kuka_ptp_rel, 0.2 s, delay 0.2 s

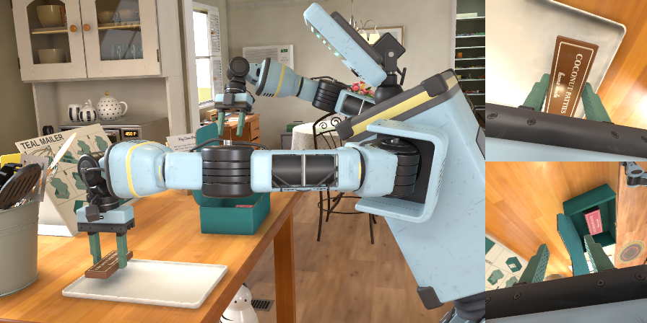R joints 134 23 -87 51 118 -96 -57, 630 -152 1147, -1 40 -91, -100 -2 1, 56. L joints 125 47 -104 56 99 -88 -70, 618 463 952, 0 1 -100, 98 21 0, 49. Torso joints 409. Base. Camera -121 1285 1365, 44 -88 -19, -90 -43 -5

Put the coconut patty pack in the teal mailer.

R: PTP_REL {A1 -0.10, A2 -0.03, A3 -0.03, A4 -0.03, A5 -0.01, A6 0.05, A7 -0.03}
L: PTP_REL {A1 2.43, A2 1.78, A3 -0.02, A4 10.48, A5 0.71, A6 -0.85, A7 8.62}
L: GRIP(35.6)
